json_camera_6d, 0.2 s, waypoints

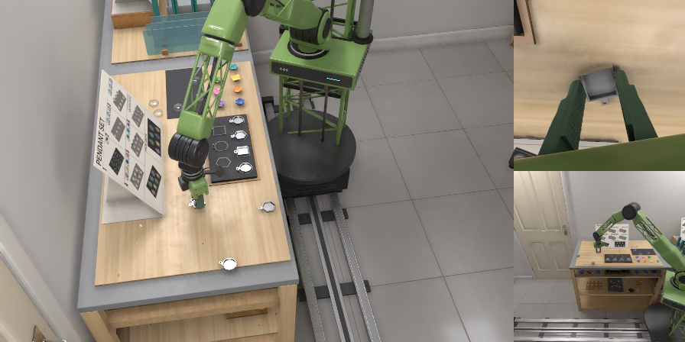R -184 98 1710, 3 66 75, 44 67 -60, 35. Base. Camera 1359, -3 -66 -75
{"arm": {"position": [-0.184, 0.098, 1.710], "rotation": [0.899, -0.345, 0.268, 0.436, 0.668, -0.603], "gripper": 0.035}, "base": [0.000, 0.000, 0.000]}

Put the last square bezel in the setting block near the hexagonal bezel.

{"arm": {"position": [-0.184, 0.090, 1.703], "rotation": [0.900, -0.345, 0.268, 0.436, 0.668, -0.603], "gripper": 0.033}, "base": [0.000, 0.000, 0.000]}
